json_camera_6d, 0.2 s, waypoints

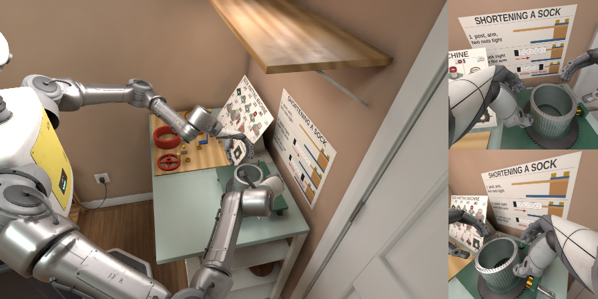R 133 123 965, -26 14 96, 89 -34 29, 62, tips 12 11 134, 24 89 136, 6 89 135, -11 88 131. L 68 36 1060, 27 93 27, -89 34 -29, 62, tips 12 -12 134, 25 -90 136, 6 -90 135, -11 -90 131. Base. Camera 898, 4 -75 -66
{"right": {"position": [0.133, 0.123, 0.965], "rotation": [-0.366, -0.930, 0.034, 0.894, -0.341, 0.289], "gripper": 0.062, "thumb": [0.012, 0.011, 0.134], "index": [0.024, 0.089, 0.136], "middle": [0.006, 0.089, 0.135], "ring": [-0.011, 0.088, 0.131]}, "left": {"position": [0.068, 0.036, 1.060], "rotation": [0.358, 0.163, -0.919, -0.895, 0.341, -0.288], "gripper": 0.062, "thumb": [0.012, -0.012, 0.134], "index": [0.025, -0.090, 0.136], "middle": [0.006, -0.090, 0.135], "ring": [-0.011, -0.090, 0.131]}, "base": [0.000, 0.000, 0.000]}

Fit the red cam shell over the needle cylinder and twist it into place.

{"right": {"position": [0.136, 0.092, 0.932], "rotation": [-0.365, -0.930, 0.035, 0.894, -0.340, 0.290], "gripper": 0.063, "thumb": [0.012, 0.011, 0.134], "index": [0.025, 0.091, 0.136], "middle": [0.006, 0.090, 0.135], "ring": [-0.011, 0.091, 0.131]}, "left": {"position": [0.067, 0.001, 1.031], "rotation": [0.358, 0.163, -0.919, -0.895, 0.339, -0.288], "gripper": 0.063, "thumb": [0.013, -0.011, 0.134], "index": [0.025, -0.089, 0.136], "middle": [0.006, -0.090, 0.135], "ring": [-0.011, -0.090, 0.131]}, "base": [0.000, 0.000, 0.000]}
